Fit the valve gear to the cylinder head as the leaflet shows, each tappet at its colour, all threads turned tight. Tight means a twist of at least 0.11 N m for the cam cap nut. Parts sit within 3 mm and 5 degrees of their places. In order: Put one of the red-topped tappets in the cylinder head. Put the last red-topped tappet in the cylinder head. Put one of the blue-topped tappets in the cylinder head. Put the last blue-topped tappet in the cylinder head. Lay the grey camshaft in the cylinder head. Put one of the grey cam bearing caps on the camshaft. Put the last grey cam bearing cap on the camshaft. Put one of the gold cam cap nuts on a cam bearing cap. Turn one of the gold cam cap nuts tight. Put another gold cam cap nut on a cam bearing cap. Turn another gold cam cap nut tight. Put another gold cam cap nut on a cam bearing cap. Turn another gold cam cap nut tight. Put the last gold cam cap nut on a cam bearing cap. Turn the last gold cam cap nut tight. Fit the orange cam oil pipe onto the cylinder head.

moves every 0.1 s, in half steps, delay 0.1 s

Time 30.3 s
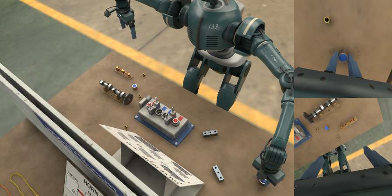C548 R439709548500600500449500586110e436685616 L574781367500600500555500416027e607707433

L495470504500502500500
L475460521500508500500
L453454541500514500500
L437456556500520500500e515468507
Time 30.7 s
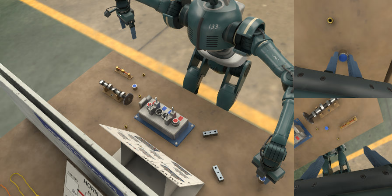C548 R439709548500600500449500586110e436685616 L572776369500600499553500415027e609704434

L429460562500528500500e505470504
L425464567502532499500e498480501
L424466568503532500500e493484500
L422470567501530502500
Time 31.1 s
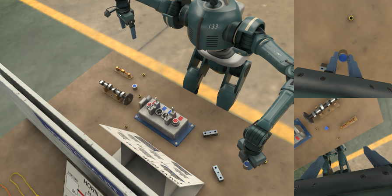C548 R439709548500600500448500586110e436685616 L558766382500600499535499406027e611698435

L422470567500530500500
L422470567500532500500
L424472565502532499500
L424472568502532499500
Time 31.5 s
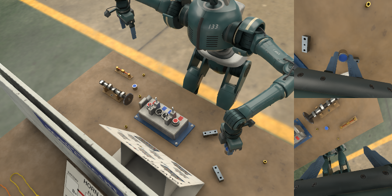C548 R439709548500600500449500586110e436685616 L541760396500600499513499401027e607695434

L422472569500532500500e455478496
L422474567500532500500e452476498
L422474567500532500500e444480499
L422474567501532502500e441482501
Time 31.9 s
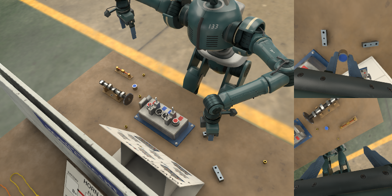C548 R439709548500600500448500586110e436685616 L524754411501600499488499401027e596691433

L424474565500532500500e436478504
L424472565500530500500
L422472567500530500500
L424476568500532500500
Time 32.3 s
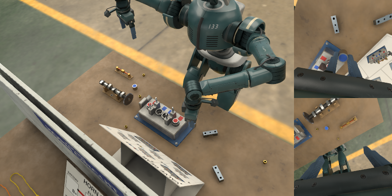C548 R439709548500600500448500586110e436685616 L508748426500600499465499406027e583686434

L424476568500532500500
L424478565500532500500
L424488565500532500500
L429520559500526500500
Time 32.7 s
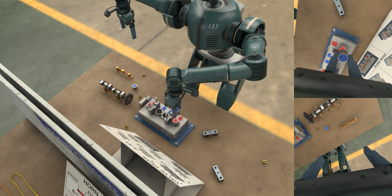C548 R439709548500600500449500586110e436685616 L491743440501600499444500417027e566684437

L444550549501518502500e440518519
L466572528501510502500
L487574509
L498558501
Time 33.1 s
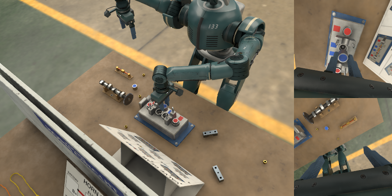C548 R439709548500600500448500586110e436685616 L479752451501600500432500427027e554687442

L500536500
L502516499
hold
hold
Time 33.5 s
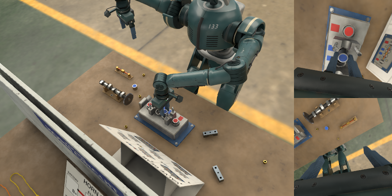C548 R439709548500600500448500586110e436685616 L479761451500600500432500427027e553692441

L500500500
hold
L500502500
L500504500
L500508500
L500510500
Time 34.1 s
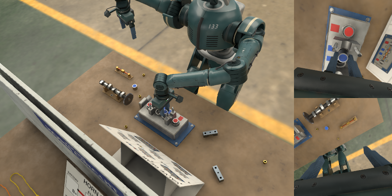C548 R439709548500600500449500586110e436685616 L479762451500600500432500427027e553692441

L500510500
L502510499
L502512499
L500512500
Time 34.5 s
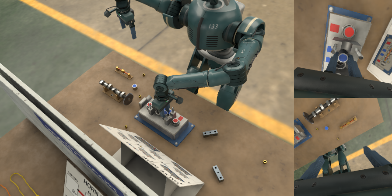C548 R439709548500600500449500586110e436685616 L479764451500600500432500427027e552693441

L500512500
L500510500
hold
hold
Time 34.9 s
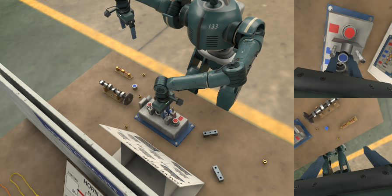C548 R439709548500600500448500586110e436685616 L479766451500600500432500427027e552695441

L500502500500500500510
hold
hold
hold
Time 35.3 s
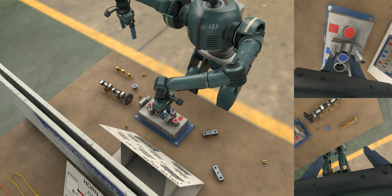C548 R439709548500600500448500586110e436685616 L479766451500600500432500427037e552695441

R499502498500502500500 L500498500
R499514491500504500500 L500484500
R497526482500508500460 L500464500
R497534475500520500460 L504438499
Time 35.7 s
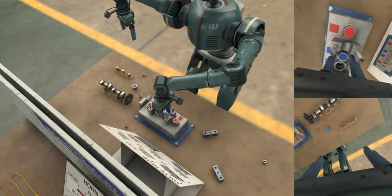C548 R439711547500600500450500587110e435685616 L479764451500600500432500427037e552694441

R497540472500532500460 L514422499500500500503
R498542470500538500460 L538418497
R498542470500538500460 L561426495
R498540470500538500466 L578436492e578460485
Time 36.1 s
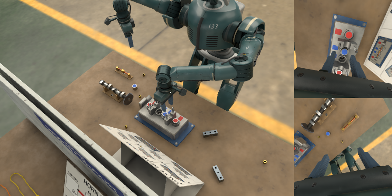C548 R438720541500600500472500596075e434686613 L484748450500600500432500427040e558687440

R496540471500538500500 L589444489
R494542472500536500500 L593450489
R496542471498536501500e496494481 L595450490
R496540471498536501500 L593450492
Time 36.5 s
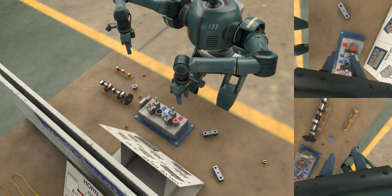C548 R437729534500600501500499600046e432686608 L503736448499600499432499427040e576680437

R496540471500538500500 L593448489
R496544471499538498500 L593450489
R498546470499536498500 L593450489
R496546471500536500500 L593450489
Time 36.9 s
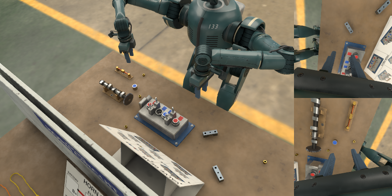C548 R436738528500600500528500596046e431685603 L524724445499600499432499427040e596679437

R496550471500538500500 L593450489e580508518
R496554471498538501500 L593452489e580512521
R496558471498536501500 L593454489e573518521
R496566471500532500500 L586460489e561520520
